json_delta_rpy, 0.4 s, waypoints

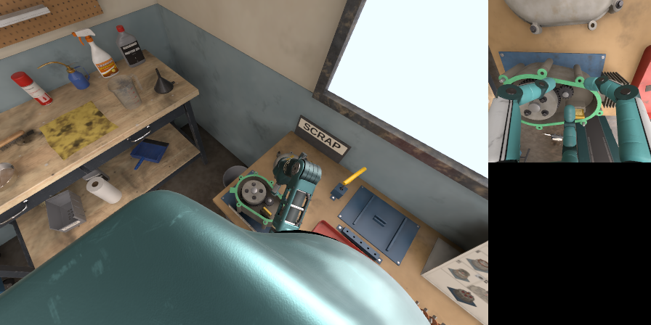R 410 179 143, -3 -1 -100, -47 -88 2, 48, tips 0 -32 153, 28 16 153, -28 16 152. Base. Camera 78 49 864, 36 37 -86, 72 -69 0

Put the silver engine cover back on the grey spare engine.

{"arm": {"position": {"x": 153.6, "y": 32.3, "z": -33.1}, "rotation": {"roll": 0.4, "pitch": -1.4, "yaw": 2.6}, "thumb": {"thumb_x": 0.0, "thumb_y": -0.2, "thumb_z": 0.0}, "index": {"index_x": 0.7, "index_y": 0.5, "index_z": 0.0}, "middle": {"middle_x": -0.7, "middle_y": 0.5, "middle_z": 0.0}}}
